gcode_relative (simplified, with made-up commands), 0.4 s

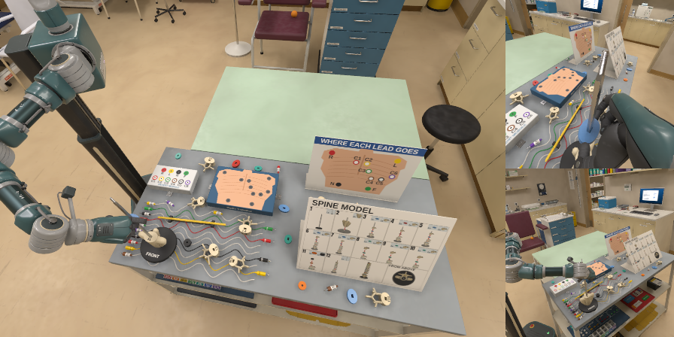R 138 -628 236, 17 46 -87, 94 -35 0, 26, tips 19 19 107, 16 74 107, 6 45 63, -10 43 56, -22 42 51. Base. Camera 430 -1067 969, 14 56 -82, 95 -30 -5

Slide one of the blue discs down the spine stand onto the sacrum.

G91 G1 X-0.8 Y-1.8 Z-94.9 A0.0 B0.0 C0.0 S10.8
